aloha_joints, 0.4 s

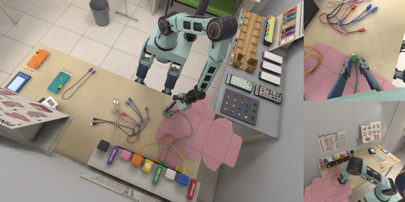R joints -55 47 -11 119 -48 29 146, 401 174 27, 30 -40 -87, -81 -59 0, 22. Torso joints 380. Base. Camera 819 102 1105, -38 -4 -92, -34 93 10
[-0.959, 0.821, -0.199, 2.074, -0.840, 0.509, 2.550, 0.16, 0.380, 0.000, 0.000, 0.000]

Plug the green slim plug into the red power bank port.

[-0.959, 0.821, -0.198, 2.074, -0.840, 0.509, 2.549, 0.01, 0.380, 0.000, 0.000, 0.000]
